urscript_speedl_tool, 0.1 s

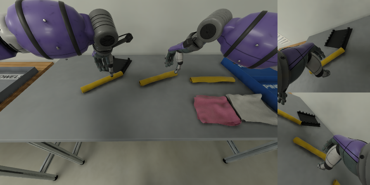R 165 269 435, 0 100 0, -41 0 91, 50, tips 15 15 124, 21 79 126, 4 79 125, -13 80 121. L -147 271 408, 0 100 0, 60 0 -80, 50, tips 15 -14 124, 21 -79 125, 4 -79 125, -12 -79 121. Base. Head 0 46. Camera 1238, 0 72 70, 100 0 0

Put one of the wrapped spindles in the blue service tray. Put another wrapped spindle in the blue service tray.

speedl(in_tool([0.000, 0.000, 0.000, 0.00, 0.00, 0.00]), a=5) # right
rq_move(124) # right
set_thumb([0.000, 0.000, 0.000]) # right
set_index([0.000, 0.000, 0.000]) # right
set_middle([0.000, 0.000, 0.000]) # right
set_ring([0.000, 0.000, 0.000]) # right
speedl(in_tool([0.000, 0.000, 0.000, 0.00, 0.00, 0.00]), a=5) # left
rq_move(123) # left
set_thumb([0.000, 0.000, 0.000]) # left
set_index([0.000, 0.000, 0.000]) # left
set_middle([0.000, 0.000, 0.000]) # left
set_ring([0.000, 0.000, 0.000]) # left
set_base([0.053, 0.086, 0.00])
set_head([0.00, 0.00])
